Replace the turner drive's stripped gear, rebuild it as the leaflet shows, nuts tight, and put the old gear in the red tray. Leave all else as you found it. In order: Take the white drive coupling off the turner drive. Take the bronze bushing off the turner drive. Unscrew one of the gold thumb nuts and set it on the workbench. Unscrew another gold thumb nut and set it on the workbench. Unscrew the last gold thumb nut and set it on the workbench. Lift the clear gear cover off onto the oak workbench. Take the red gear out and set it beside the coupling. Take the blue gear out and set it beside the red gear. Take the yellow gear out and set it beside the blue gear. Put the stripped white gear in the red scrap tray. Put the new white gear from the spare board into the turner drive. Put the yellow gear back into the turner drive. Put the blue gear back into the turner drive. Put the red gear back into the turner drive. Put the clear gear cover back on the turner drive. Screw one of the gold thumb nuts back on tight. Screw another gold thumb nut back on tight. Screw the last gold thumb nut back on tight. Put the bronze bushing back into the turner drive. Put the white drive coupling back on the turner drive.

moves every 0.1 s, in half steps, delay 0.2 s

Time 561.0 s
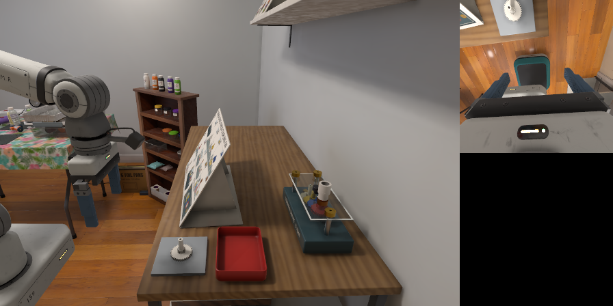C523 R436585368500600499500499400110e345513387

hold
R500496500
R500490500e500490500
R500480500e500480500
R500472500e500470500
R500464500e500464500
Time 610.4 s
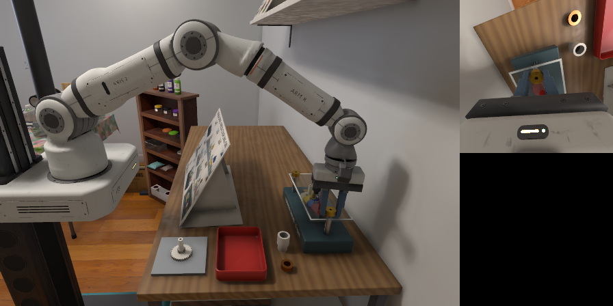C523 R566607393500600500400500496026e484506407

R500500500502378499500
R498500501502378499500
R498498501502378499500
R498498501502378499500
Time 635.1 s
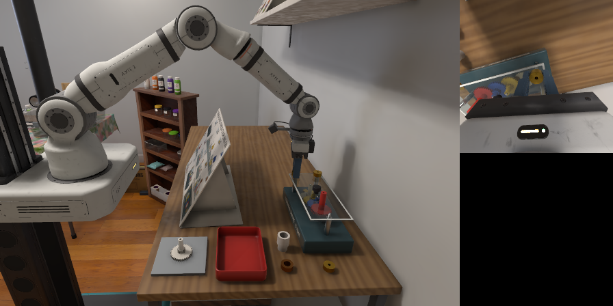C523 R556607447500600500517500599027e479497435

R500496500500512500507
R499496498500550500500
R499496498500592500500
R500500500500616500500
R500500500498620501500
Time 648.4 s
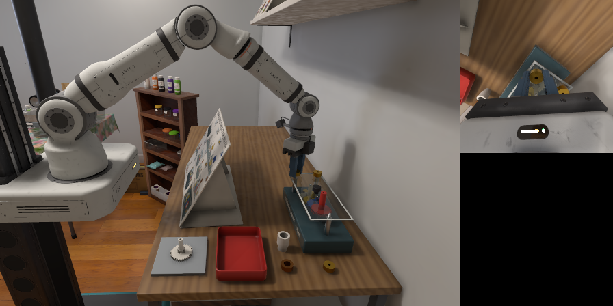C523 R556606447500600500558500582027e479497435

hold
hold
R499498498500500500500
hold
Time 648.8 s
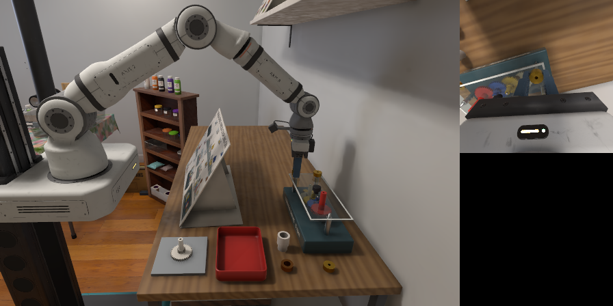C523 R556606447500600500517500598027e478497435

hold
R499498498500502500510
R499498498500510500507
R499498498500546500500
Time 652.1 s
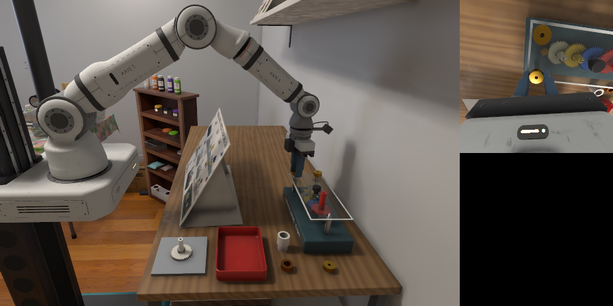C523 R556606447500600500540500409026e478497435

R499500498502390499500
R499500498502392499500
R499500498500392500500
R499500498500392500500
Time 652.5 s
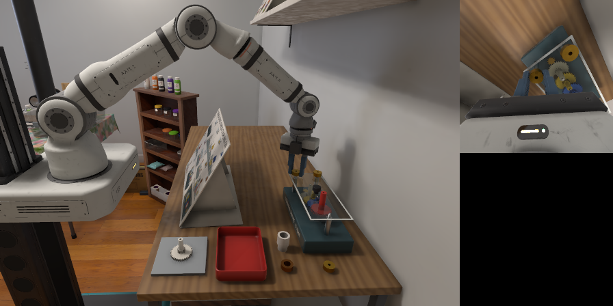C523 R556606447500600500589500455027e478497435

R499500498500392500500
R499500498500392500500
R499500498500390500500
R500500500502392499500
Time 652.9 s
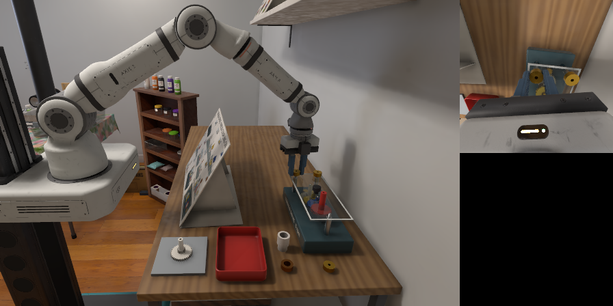C523 R556606447500600500591500540026e478497435

R500500500502392499500
R500500500500398500500
R500496500500434500500
R500494500
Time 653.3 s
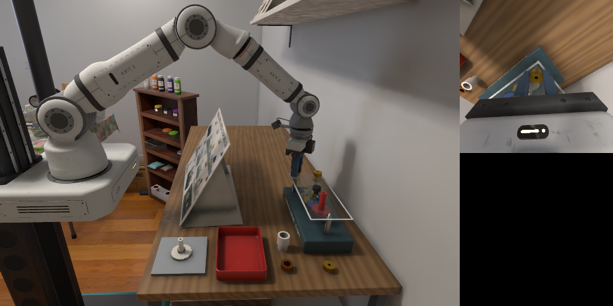C523 R556606447500600500545500589026e478497435

hold
R500496500
hold
hold
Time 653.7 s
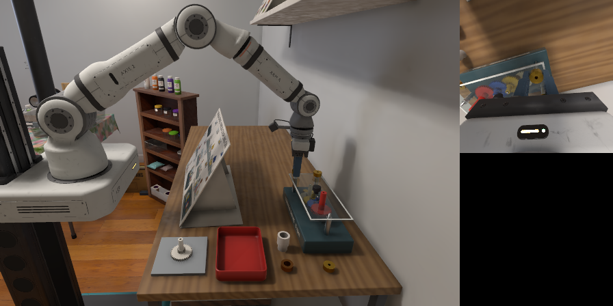C523 R556605447500600500518500598026e478497435

R497484502500510500500
R491472505500526500500
R485468511500558500500
R478476515498588501500
R474486519498606501500
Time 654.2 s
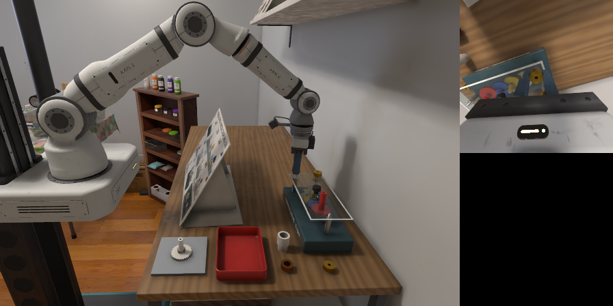C523 R556603447500600500526500597026e477495435

R473494520498610501500
R473500520500612500500
R474504519500612500500
R474508519498610501500
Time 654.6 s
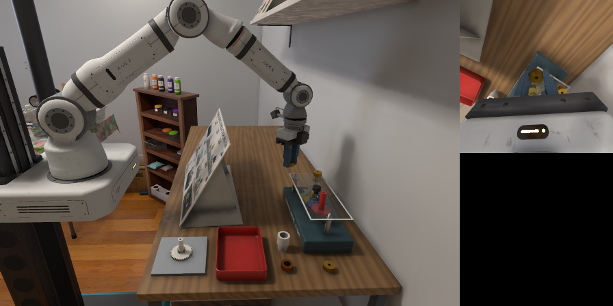C523 R550599452500600500588500548026e473489437

R474510519498610501500
R473516520500612500500
R472524519500612500500
R473534518500612500500
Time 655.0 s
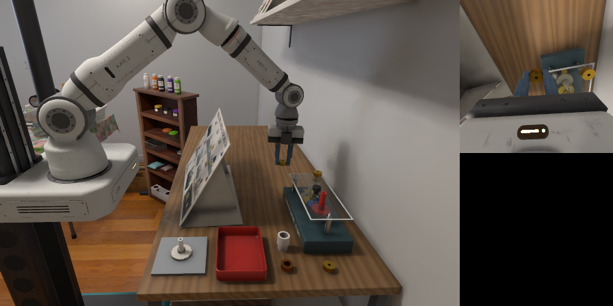C523 R546601455500600499598500480026e471488439

R474546519501610502500
R476560518501600502500
R479570516500586500500
R485576511500564500500
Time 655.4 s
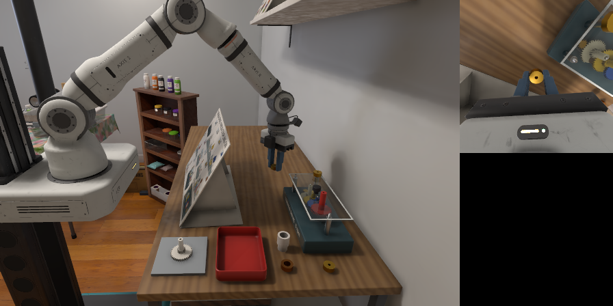C523 R539610460500600500545500411026e472490442

R490576506500544500500
R495568503500524500500
R497558502500512500500
R498538501
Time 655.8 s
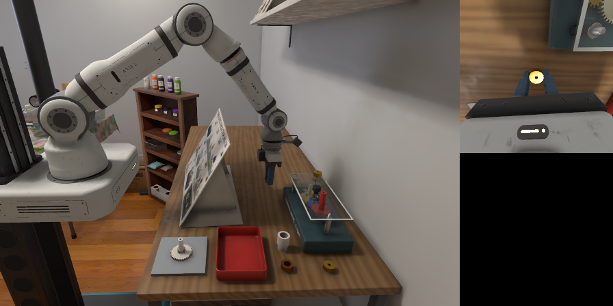C523 R536626462499600500504500400026e477498445

R500524500
R500510500
hold
hold
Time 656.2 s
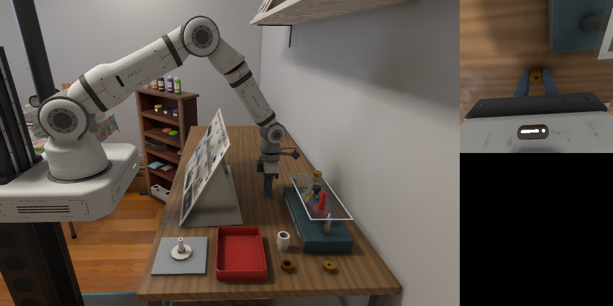C523 R536633462500600500501500400027e479502446

R497502499500500500512
hold
hold
hold
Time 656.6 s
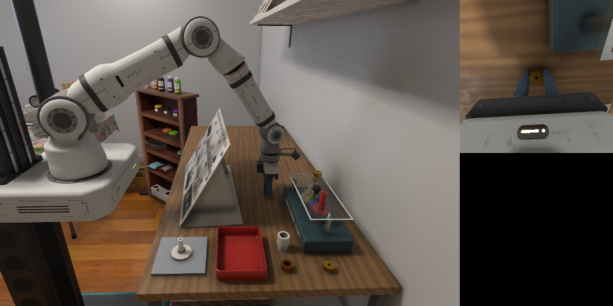C523 R536633462500600500501500400026e479502446

hold
hold
R500500500
hold
hold
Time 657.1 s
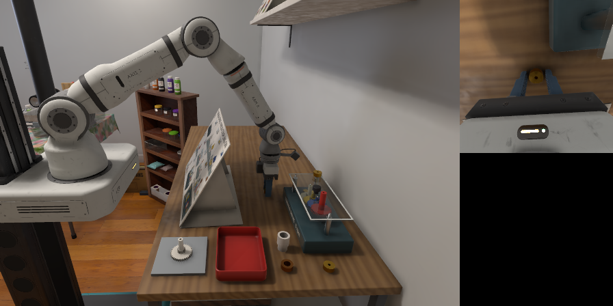C523 R536634462500600500501500400038e479502446

hold
R500480500
R502456499500504500500
R505424497500512500500
R513404495500524500500
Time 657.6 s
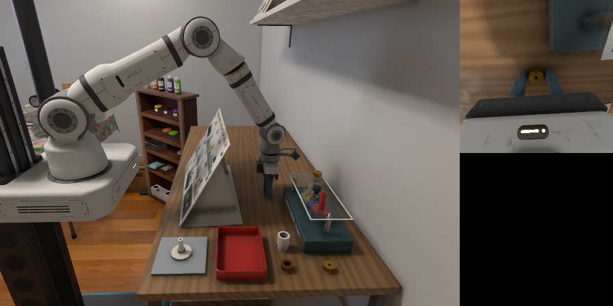C523 R536631462500600500501500400038e478500445

R526396490498544501500
R538400485498566501500
R552412482500590500500
R561428479500606500500
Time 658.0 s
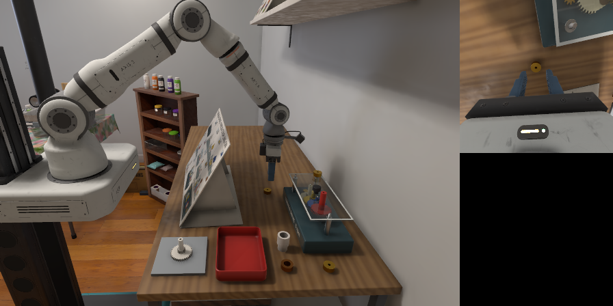C523 R540611461500600500477500403038e472490442

R566448474498614501500
R567466473498616501500
R567480476500618500500
R567488476500616500500
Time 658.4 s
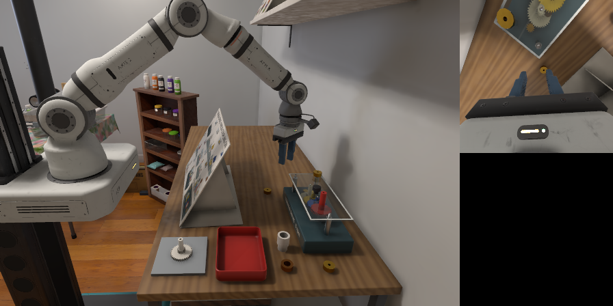C523 R551598457500600500422500437039e473491439

R566496474500616500500
R564504475499612498500
R555518480499596498500
R542526485500574500500
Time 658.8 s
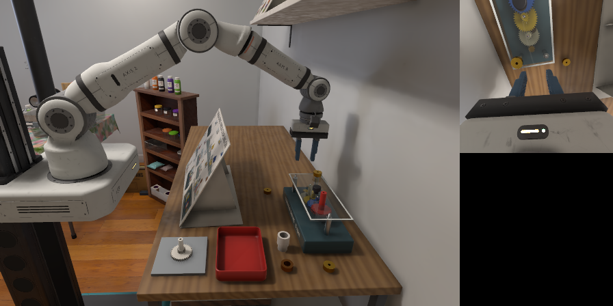C523 R565595451499600500401499517039e480500436

R525530491500544500500
R510526494499518498500
R502514499499504498500
hold
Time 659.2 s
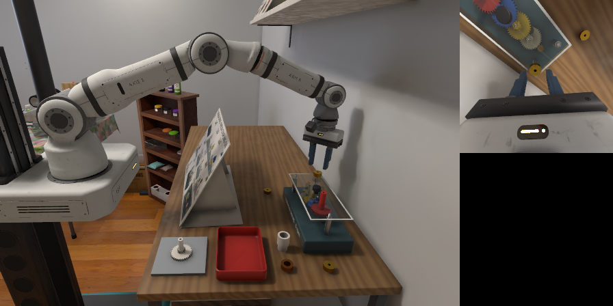C523 R574601447500600500426500567038e487513435

R500500500500500500500
hold
R500502500
R498512501
R497524499
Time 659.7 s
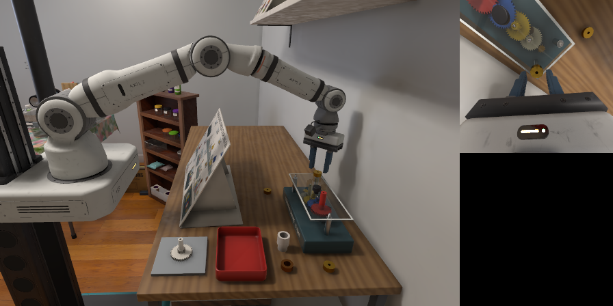C523 R574602447500600500426500568038e487513435

R499526498
R500520500
R500510500
hold
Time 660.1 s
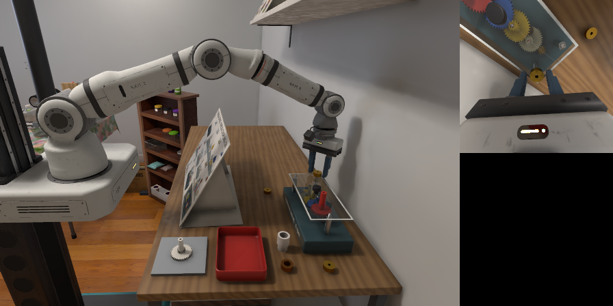C523 R574607447500600500426500568038e488516435

hold
R500500500500500500462
hold
hold
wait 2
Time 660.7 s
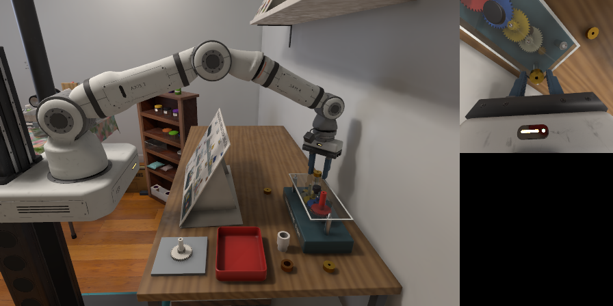C523 R574607447500600500426500568038e488516435

hold
R499498498500492500500
R499498498500452500500
R499498498502410499500
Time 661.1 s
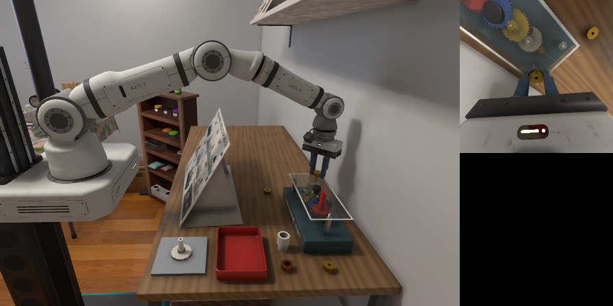C523 R574607447500600500426500568027e488516435

R499498498502386499500
R501498497502382499500
R501498497502382499500
R501498497502380499500
